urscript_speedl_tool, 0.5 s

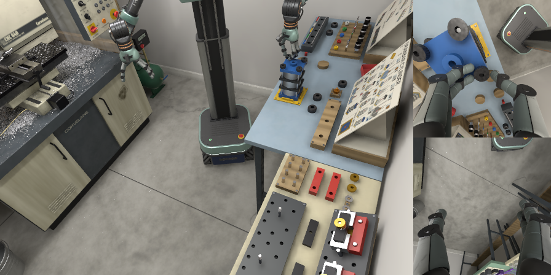R -456 768 1131, 2 99 -12, 100 -2 1, 126, tips 0 -75 146, 12 74 147, -12 74 147. L 283 817 1224, 0 100 0, -54 0 84, 29, tips 0 24 146, 12 -22 147, -12 -22 147. Base. Camera 1866, -11 74 66, 99 15 0

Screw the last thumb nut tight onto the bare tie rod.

speedl(in_tool([0.000, 0.000, 0.000, 0.00, 0.00, 0.00]), a=5) # right
rq_move(0) # right
set_thumb([0.000, 0.000, 0.000]) # right
set_index([0.000, 0.000, 0.000]) # right
set_middle([0.000, 0.000, 0.000]) # right
speedl(in_tool([0.003, -0.001, 0.001, 0.00, 0.01, -2.09]), a=5) # left
rq_move(197) # left
set_thumb([0.000, 0.000, 0.000]) # left
set_index([0.000, 0.000, 0.000]) # left
set_middle([0.000, 0.000, 0.000]) # left
set_base([0.000, 0.000, 0.000])
